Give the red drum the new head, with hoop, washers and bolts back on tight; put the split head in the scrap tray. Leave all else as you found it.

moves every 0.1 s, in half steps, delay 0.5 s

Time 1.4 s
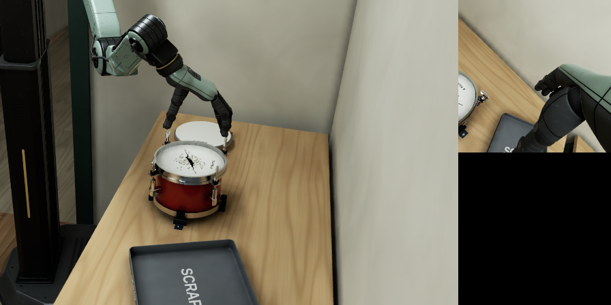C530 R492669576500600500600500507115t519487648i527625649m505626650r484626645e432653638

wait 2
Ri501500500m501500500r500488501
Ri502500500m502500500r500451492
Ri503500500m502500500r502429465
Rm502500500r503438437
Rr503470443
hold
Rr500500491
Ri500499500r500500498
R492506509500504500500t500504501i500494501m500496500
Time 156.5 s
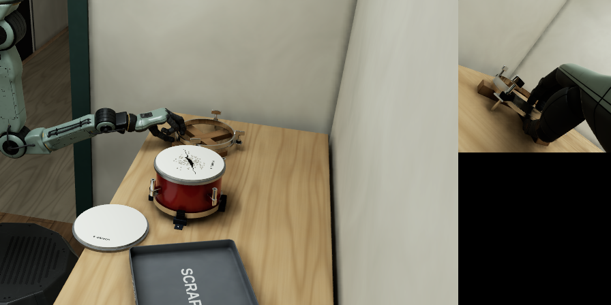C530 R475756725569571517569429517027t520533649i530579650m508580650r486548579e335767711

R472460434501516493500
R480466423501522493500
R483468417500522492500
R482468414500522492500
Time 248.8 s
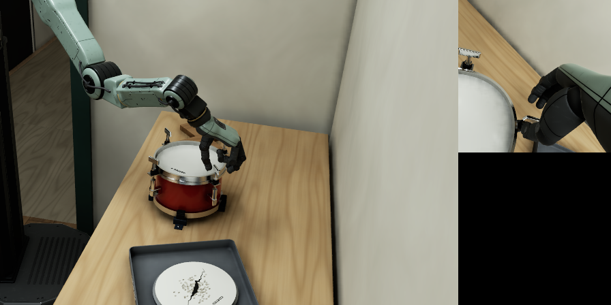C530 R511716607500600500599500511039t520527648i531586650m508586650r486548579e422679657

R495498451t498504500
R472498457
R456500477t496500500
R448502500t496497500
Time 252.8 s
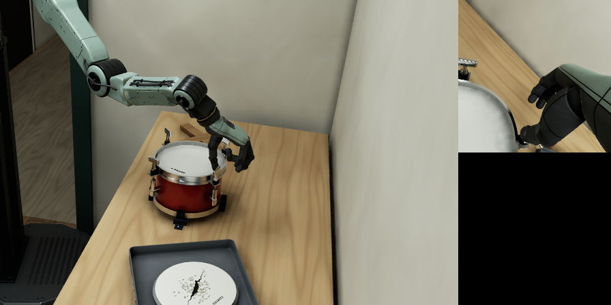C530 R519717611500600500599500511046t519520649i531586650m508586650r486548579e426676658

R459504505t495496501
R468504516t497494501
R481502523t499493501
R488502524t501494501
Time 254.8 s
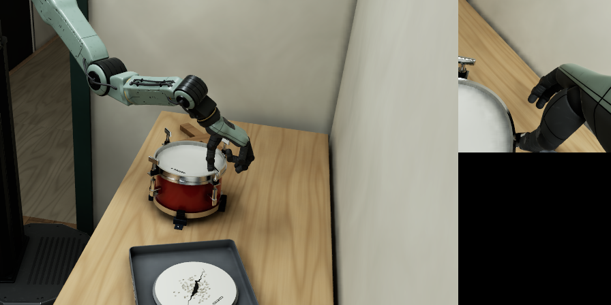C530 R517717610499600500599501511059t514507649i531586650m508586650r486548579e426676658

R516500510t515546490
R509500505t515547489
R499498501
R487494499
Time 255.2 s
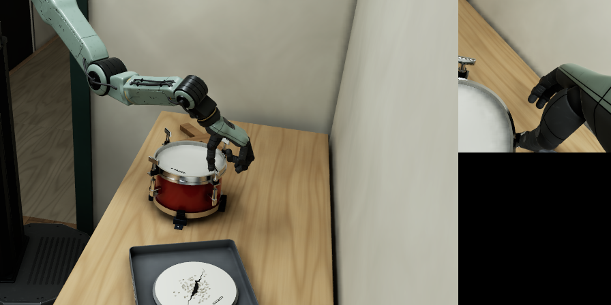C530 R517717610499600500599501511056t515510649i531586650m508586650r486548579e426676658

R483478503
R490450513
R485442533t507525491
R464468552t499502500
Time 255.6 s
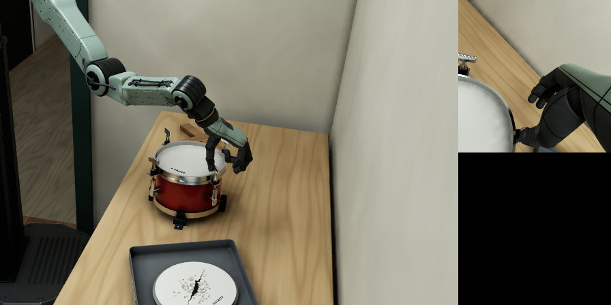C530 R515717609499600500599501511049t519517649i531586650m508586650r486548579e425677658

R443494562t491477508
R437500569t490472509
R432502577t493478505
R433502582
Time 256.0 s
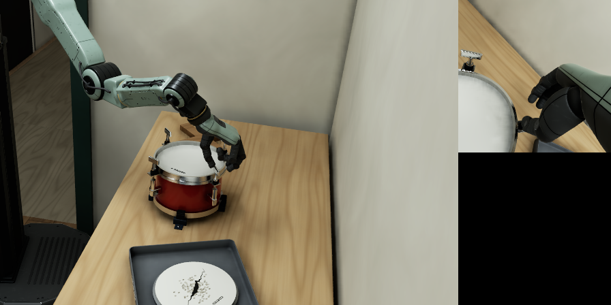C530 R511712609500600500599500511020t528546644i531586650m508586650r486548579e422680658

R435502585
R435502585t499498500
R434502584
R433502582
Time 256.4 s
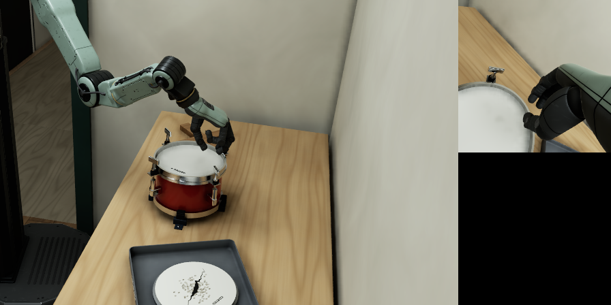C530 R501708622501600499599499511029t523538647i531586650m508586650r486548579e415691665

R437504578
R453516560
R474526539
R492532520
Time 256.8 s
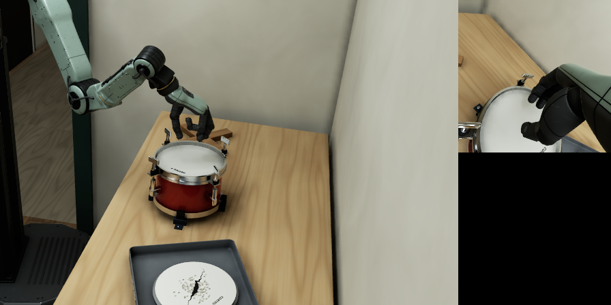C530 R487709640501600499599499510039t520527649i531586650m508586650r486548579e405703677

R502530507
R501518501
hold
hold
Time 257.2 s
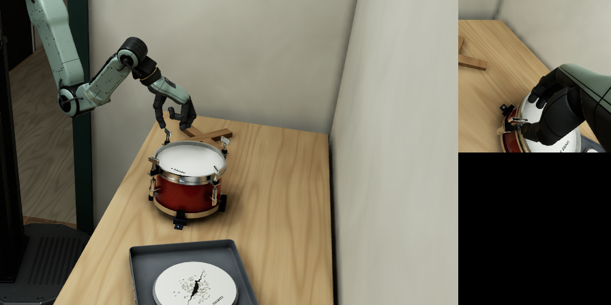C530 R474710656501600499599499510040t520526649i531586650m508586650r486548579e395711688

R515498519
R530500535
R543500524
R550500503
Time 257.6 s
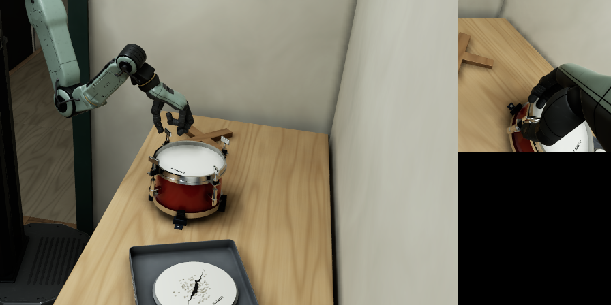C530 R473716659500600500599500511040t520526649i531586650m508586650r486548579e391713691

R542500476t501504500
R526500458t500505500
R500500450t499505500
R476500455
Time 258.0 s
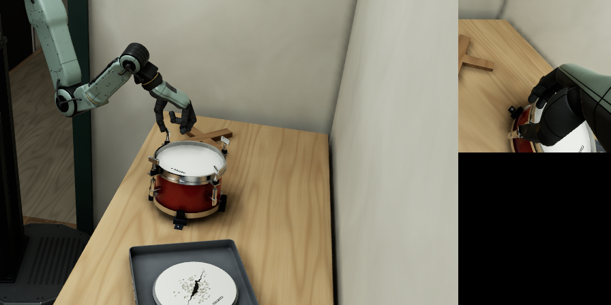C530 R476716662500600500599500511042t518524649i531586650m508586650r486548579e392713692

R457502476t497501499
R449502498t496498500
R457502522t497496500
R473502540t499493501
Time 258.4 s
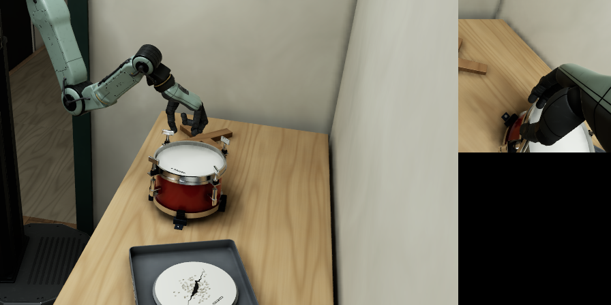C530 R484716659499600500599501511040t522526649i531586650m508586650r486548579e398710689

R497500550t501493501
R521500548t503495501
R542500529t504498500
R551500504t505501500
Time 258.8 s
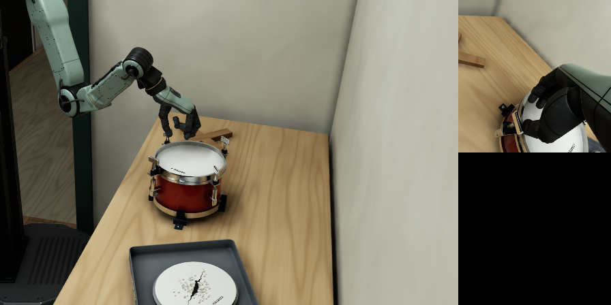C530 R477716653500600500599500511033t519533648i531586650m508586650r486548579e395711688

R545500476t504504500
R529500458t502506499
R503500450t499507499
R479500455t497505499
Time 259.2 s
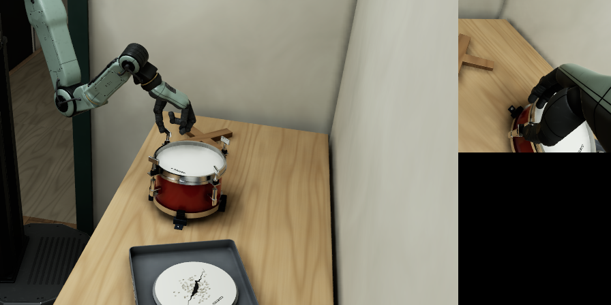C530 R475716662500600500599500511043t516523649i531586650m508586650r486548579e392713692

R458502471t495502500
R448502494t495499500
R454502519t496496501
R470502540t498494501
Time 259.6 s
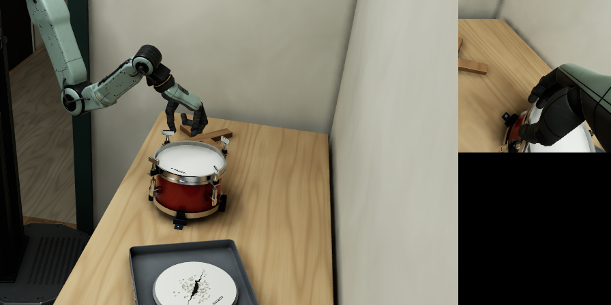C530 R484716659499600500599501511043t524523649i531586650m508586650r486548579e398710689

R496500551t500494501
R519500546t503495501
R540500527
R550500506t505501500
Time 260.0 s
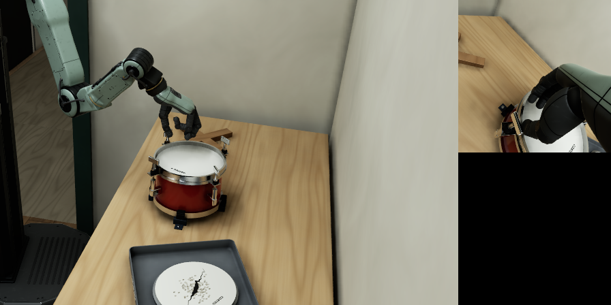C530 R477716653500600500599500511034t519532648i531586650m508586650r486548579e395711688

R546500481t504504500
R530500463t502506499
R505500452t500506499
R481500454t497505499
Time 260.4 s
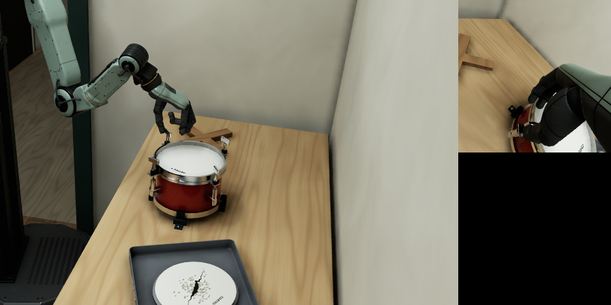C530 R475716662500600500599500511043t515524649i531586650m508586650r486548579e392713692

R460500470t496502500
R449502490t495499500
R452502518t496496501
R467502538t498494501
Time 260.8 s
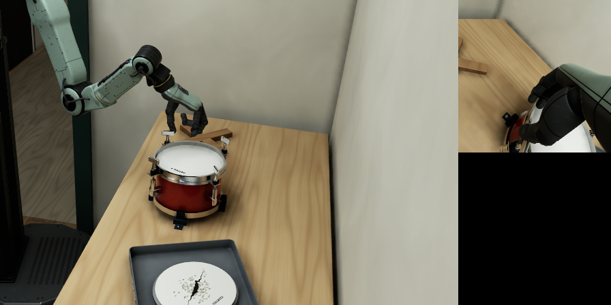C530 R484716659499600500599501511043t523523649i531586650m508586650r486548579e398710689

R494502550t500493501
R518502548t502495501
R539500532t504498500
R550500509t505501500
